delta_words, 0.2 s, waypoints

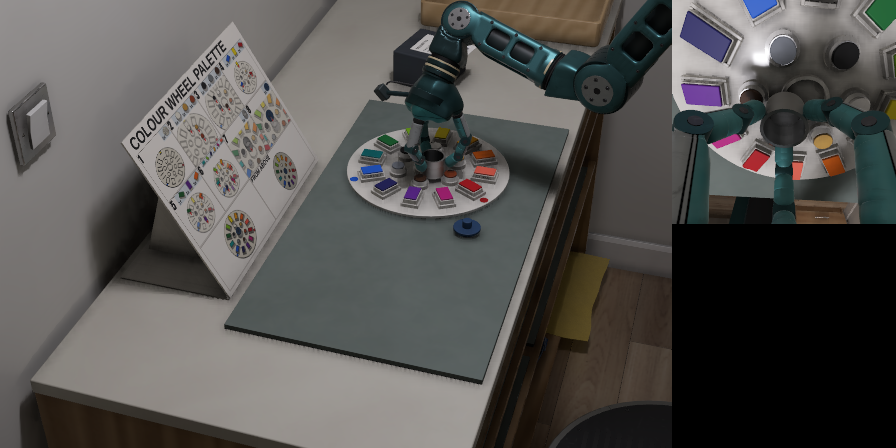R 143 1062 1671, 0 100 0, 69 0 72, 41, tips 0 -28 152, 25 14 152, -26 15 152. Base. Camera 1121, -1 58 81, 100 3 0

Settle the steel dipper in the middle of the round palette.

R right 0 close 17t500508497i488493495m513493495 B500500500
